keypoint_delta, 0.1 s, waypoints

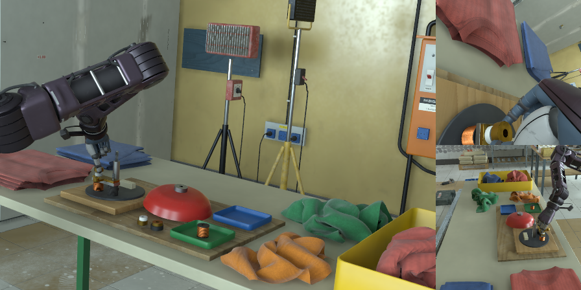R -295 402 1537, 26 96 8, -31 0 95, 10, tips 13 23 104, 12 55 106, 5 37 56, -8 34 51, -17 33 46. Base. Camera 505, 2 20 98, 100 -7 0

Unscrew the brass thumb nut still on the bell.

R507500488491500535483500508t501513496i503483495m500500497r500500497l500500498 B500500500
